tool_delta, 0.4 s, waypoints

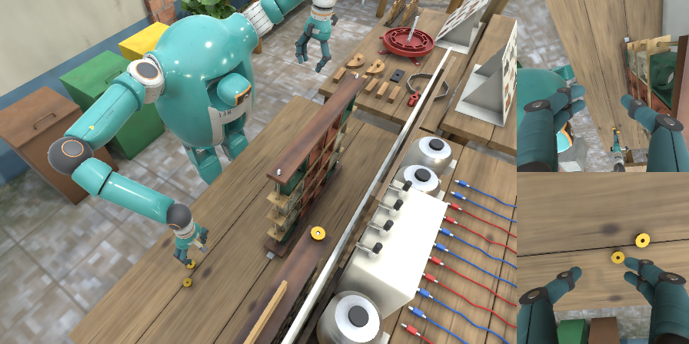R -237 953 399, 0 100 1, -61 0 -79, 61, tips 0 -39 145, 12 39 147, -12 39 146. L 156 561 867, -8 100 -2, 62 3 -78, 50, tips 0 35 145, 12 -33 146, -12 -33 146. Base. Camera 1049, -2 80 60, 100 3 0

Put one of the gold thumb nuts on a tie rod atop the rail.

R492534548499501518501t500500500i500500500m500500500 L500500500500500500501t500500500i500500500m500500500 B500500500
